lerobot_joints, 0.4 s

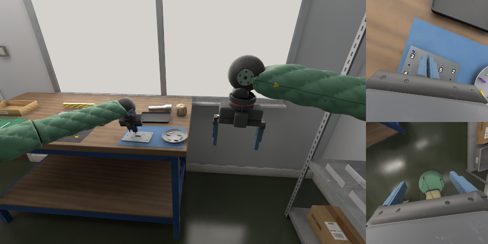R joints 96 36 -81 118 -81 99 -98, 639 -48 231, 0 0 -100, 0 -100 0, 110. L joints 77 53 -81 86 60 -67 49, 969 446 30, 48 11 -87, 21 -98 0, 4. Torso joints 616. Camera 154 20 551, 87 17 -47, 19 -98 0
{"right_j1.pos": 95.7, "right_j2.pos": 36.4, "right_j3.pos": -81.3, "right_j4.pos": 117.6, "right_j5.pos": -80.7, "right_j6.pos": 98.5, "right_j7.pos": -97.8, "right_grip.pos": 100, "left_j1.pos": 76.9, "left_j2.pos": 53.3, "left_j3.pos": -80.5, "left_j4.pos": 85.8, "left_j5.pos": 59.8, "left_j6.pos": -67.3, "left_j7.pos": 49.1, "left_grip.pos": 4, "t1.pos": 615.7}

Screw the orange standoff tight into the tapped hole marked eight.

{"right_j1.pos": 95.6, "right_j2.pos": 36.5, "right_j3.pos": -81.3, "right_j4.pos": 117.6, "right_j5.pos": -80.7, "right_j6.pos": 98.5, "right_j7.pos": -97.9, "right_grip.pos": 100, "left_j1.pos": 75.3, "left_j2.pos": 55.3, "left_j3.pos": -77.8, "left_j4.pos": 81.1, "left_j5.pos": 81.7, "left_j6.pos": -58.8, "left_j7.pos": -0.5, "left_grip.pos": 0, "t1.pos": 616.6}
